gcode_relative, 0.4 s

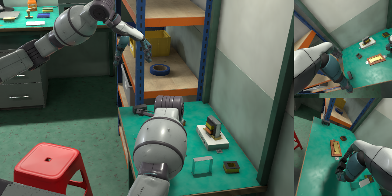R 820 -3 81, 0 -1 -100, 66 75 -1, 39, tips 21 17 153, 21 98 155, 8 55 79. L 778 319 303, 0 0 -100, -100 0 0, 119, tips 22 14 152, 30 -130 154, 6 -130 154. Camera 356 -954 841, 32 82 -47, 94 -35 2

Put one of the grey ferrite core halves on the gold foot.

T1 G91 G1 X17.0 Y59.4 Z4.3 A-0.4 B-0.2 C15.8 S23.6
T2 G91 G1 X-0.1 Y0.4 Z0.0
